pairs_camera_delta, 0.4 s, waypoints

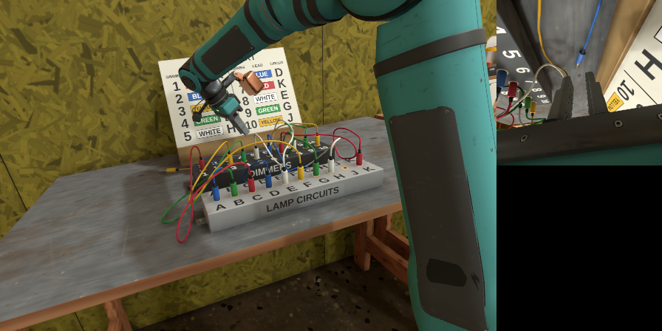R -16 -114 869, 55 64 54, -50 -27 82, 18. Camera 312, -11 -92 -36

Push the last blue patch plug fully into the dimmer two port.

position x=+4 y=+10 z=+7 rotation rx=+1.9 ry=+2.1 rz=-2.3
